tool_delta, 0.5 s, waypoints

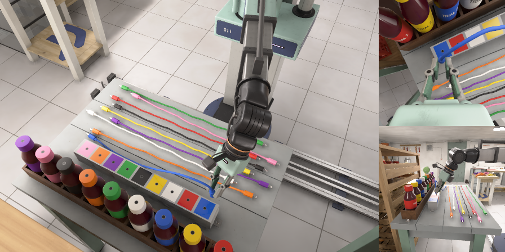R 66 733 336, -34 87 -36, -65 6 76, 15. Base. Camera 1666, -1 80 60, 100 1 0

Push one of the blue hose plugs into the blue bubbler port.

R511499533498511490485 B500500500
